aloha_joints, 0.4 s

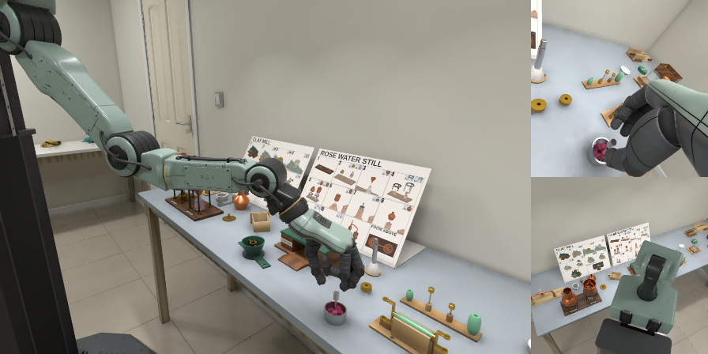R joints 16 40 52 1 -50 -1, 829 -189 95, 8 -1 -100, 96 -26 8, 30, tips 20 32 149, 31 81 150, 8 81 150, -13 48 80. Torso joints 674. Base. Camera 740 -779 486, -9 96 -27, 100 9 -1
[0.277, 0.691, 0.912, 0.021, -0.876, -0.021, 0.26, 0.020, 0.032, 0.149, 0.031, 0.081, 0.150, 0.008, 0.081, 0.150, -0.013, 0.048, 0.080, 0.674, 0.000, 0.000, 0.000]

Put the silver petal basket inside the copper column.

[0.284, 0.714, 0.856, 0.021, -0.833, -0.031, 0.26, 0.020, 0.032, 0.149, 0.031, 0.081, 0.150, 0.008, 0.080, 0.150, -0.013, 0.048, 0.080, 0.674, 0.000, 0.000, 0.000]
